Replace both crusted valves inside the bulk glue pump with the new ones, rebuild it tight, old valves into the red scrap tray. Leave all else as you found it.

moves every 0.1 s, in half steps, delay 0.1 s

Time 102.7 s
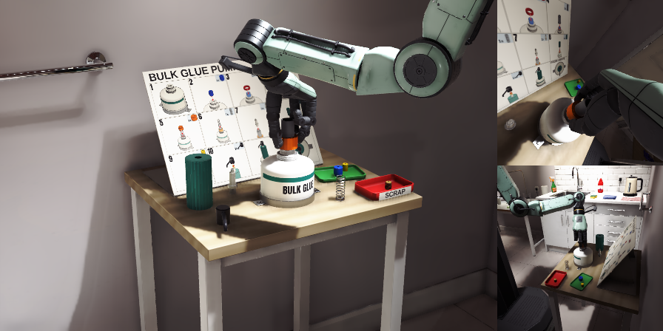C520 R521619616500600500567500574039t519525649i531583650m508583649r486549579e578566547

R502500500500420500500t500509498i500496499r500500496
R502500500500422502500t501510498i500494499m500495499r500500497
R500500502500426502500t500512497i499493498m500494498r500500497
R500500500500430502500t500513497i499492498r500501497
R500500500500436502500t500515497r500501497
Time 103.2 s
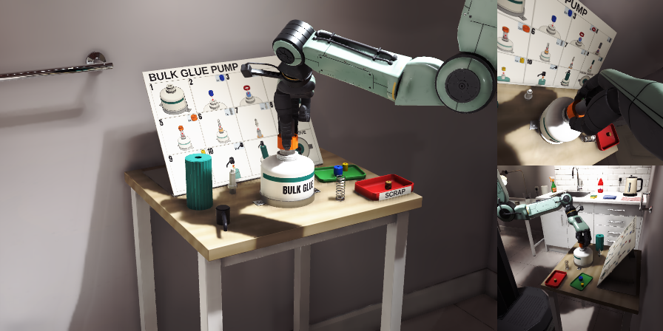C520 R521619615500600500510500600037t520528648i531584650m508583649r486549574e596570538

R500500500500440502500r500501497
R500500500500442502500r500501497
R500500500500446502500
R500500500500446500500t499514497r500501498
R500500500500446500500
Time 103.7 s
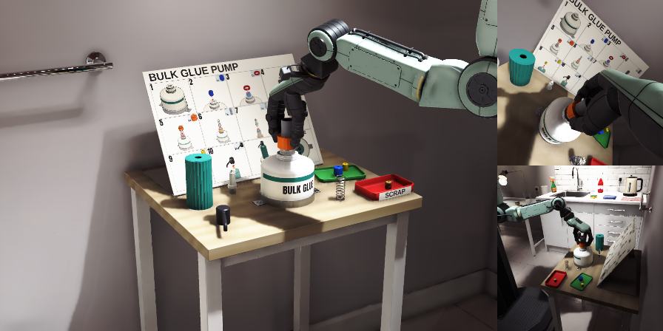C520 R521619615500600500452500588036t520528648i531583650m508583649r486550570e603571534

R500500502500446500500
R500500502500446500500
R500500502500448500500
R500500502498446500500
R500500500498440500500
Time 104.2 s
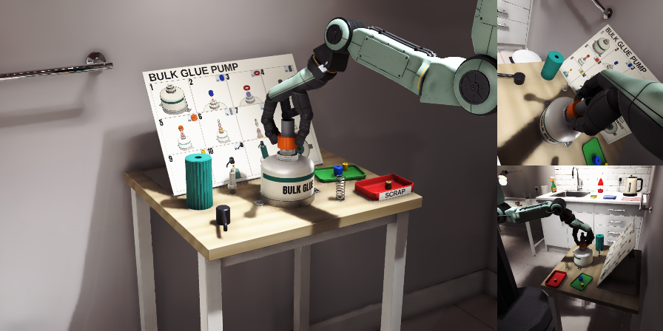C520 R521619615500600500412500548036t519528648i531583650m508583649r486551568e602571537

R500500500500436500500
R500500502500434500500
R500500500500428498500
R498500500500422498500
R500500502498416499500
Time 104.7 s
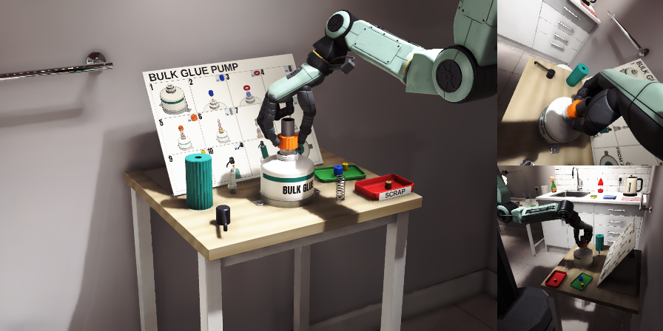C520 R521619615499600501400499494036t519528648i531583650m508583649r486551568e595569551

R500500502498412499500
R498500500498432499500
R498498500498468499500
R500498500500492498500
hold
